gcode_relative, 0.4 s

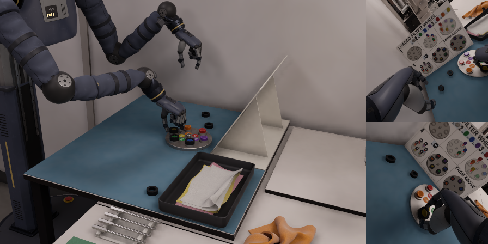R 509 112 32, -1 0 -100, 94 35 -1, 18, tips 15 23 124, 15 67 125, 6 45 64, -10 42 57, -21 41 52. L 475 327 209, 0 0 -100, -100 -1 0, 27, tips 15 -18 125, 15 -76 126, 6 -43 74, -10 -40 66, -22 -39 59. Base. Camera 1059 -1116 670, -35 84 -41, 92 40 2

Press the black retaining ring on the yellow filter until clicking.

T1 G91 G1 X-0.2 Y-0.7 Z0.5 A0.0 B0.0 C0.0 S24.8
T1 M100 (thumb) -0.2 -9.4 1.2
T1 M100 (index) -0.2 9.5 1.1
T2 G91 G1 X0.0 Y0.0 Z0.0 A0.0 B0.0 C0.0 S26.6
